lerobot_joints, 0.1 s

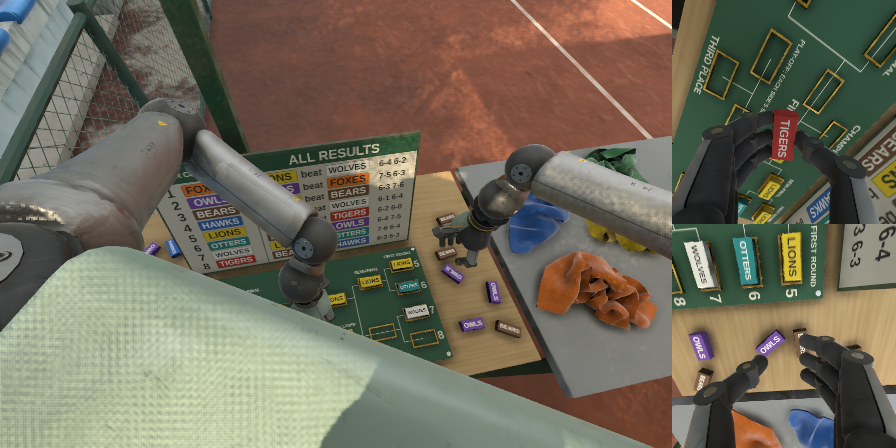R joints 74 31 -98 89 -73 -14 116, 514 -159 116, 0 0 -100, 86 51 0, 36, tips 0 -28 145, 23 26 147, 0 26 147, -23 26 147. L joints 68 30 -115 130 -74 -38 66, 248 133 95, 0 0 -100, 54 84 0, 20, tips 0 19 144, 23 -19 146, 0 -19 146, -23 -19 146. Torso joints 929. Base. Head 20 60. Camera 118 24 798, 46 17 -87, 34 -94 0
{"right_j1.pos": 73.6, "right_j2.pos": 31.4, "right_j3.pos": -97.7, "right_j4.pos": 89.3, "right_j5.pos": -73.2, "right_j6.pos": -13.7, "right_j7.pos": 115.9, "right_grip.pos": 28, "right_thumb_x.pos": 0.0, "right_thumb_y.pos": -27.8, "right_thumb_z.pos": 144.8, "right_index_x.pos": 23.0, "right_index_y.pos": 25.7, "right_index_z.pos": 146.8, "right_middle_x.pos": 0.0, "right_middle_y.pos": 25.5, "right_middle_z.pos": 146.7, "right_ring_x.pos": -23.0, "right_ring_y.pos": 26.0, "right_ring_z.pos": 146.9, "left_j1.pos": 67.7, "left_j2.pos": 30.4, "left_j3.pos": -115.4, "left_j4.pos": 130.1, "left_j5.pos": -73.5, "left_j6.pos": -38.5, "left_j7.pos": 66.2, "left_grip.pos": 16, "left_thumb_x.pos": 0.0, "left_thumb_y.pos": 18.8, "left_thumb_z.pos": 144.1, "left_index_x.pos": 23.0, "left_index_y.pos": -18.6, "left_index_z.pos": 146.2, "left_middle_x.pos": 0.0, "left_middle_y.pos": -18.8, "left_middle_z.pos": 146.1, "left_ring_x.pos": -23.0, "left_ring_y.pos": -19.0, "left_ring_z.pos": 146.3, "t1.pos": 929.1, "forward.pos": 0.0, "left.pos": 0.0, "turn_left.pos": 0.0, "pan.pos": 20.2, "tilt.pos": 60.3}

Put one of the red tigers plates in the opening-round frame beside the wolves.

{"right_j1.pos": 73.6, "right_j2.pos": 31.4, "right_j3.pos": -97.7, "right_j4.pos": 89.3, "right_j5.pos": -73.2, "right_j6.pos": -13.7, "right_j7.pos": 116.0, "right_grip.pos": 28, "right_thumb_x.pos": 0.0, "right_thumb_y.pos": -28.0, "right_thumb_z.pos": 145.4, "right_index_x.pos": 23.0, "right_index_y.pos": 25.8, "right_index_z.pos": 146.8, "right_middle_x.pos": 0.0, "right_middle_y.pos": 25.6, "right_middle_z.pos": 146.7, "right_ring_x.pos": -23.0, "right_ring_y.pos": 26.9, "right_ring_z.pos": 146.9, "left_j1.pos": 73.1, "left_j2.pos": 15.0, "left_j3.pos": -119.1, "left_j4.pos": 123.5, "left_j5.pos": -70.3, "left_j6.pos": -32.1, "left_j7.pos": 66.8, "left_grip.pos": 4, "left_thumb_x.pos": 0.0, "left_thumb_y.pos": -5.2, "left_thumb_z.pos": 133.1, "left_index_x.pos": 23.0, "left_index_y.pos": -3.7, "left_index_z.pos": 141.1, "left_middle_x.pos": 0.0, "left_middle_y.pos": -3.9, "left_middle_z.pos": 141.0, "left_ring_x.pos": -23.0, "left_ring_y.pos": -4.2, "left_ring_z.pos": 141.3, "t1.pos": 929.0, "forward.pos": -0.1, "left.pos": -0.1, "turn_left.pos": 0.0, "pan.pos": 20.0, "tilt.pos": 60.2}
